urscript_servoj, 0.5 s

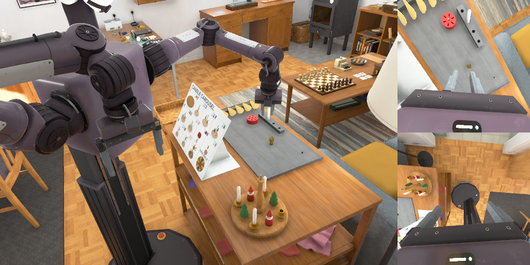R joints 163 47 -116 138 -76 54 -154, 292 -163 1242, 0 0 -100, -50 -87 0, 110. L joints 115 80 -131 89 -80 -9 23, 393 565 977, -7 25 -97, 97 26 0, 28. Torso joints 814. Base. Camera 690 -514 1651, -43 70 -57, 88 47 -9
servoj([2.8467, 0.8191, -2.0221, 2.4058, -1.3188, 0.9446, -2.6815]) # right
rq_move(0) # right
servoj([2.0057, 1.4010, -2.2784, 1.5569, -1.3941, -0.1640, 0.4042]) # left
rq_move(190) # left
set_torso([0.814])
set_base([0.000, 0.000, 0.0000])

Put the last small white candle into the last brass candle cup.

servoj([2.8484, 0.8184, -2.0234, 2.4029, -1.3216, 0.9464, -2.6860]) # right
servoj([1.9198, 1.4559, -2.2369, 1.1993, -1.2850, -0.1128, 0.0103]) # left
set_torso([0.813])
set_base([0.000, 0.000, 0.0003])
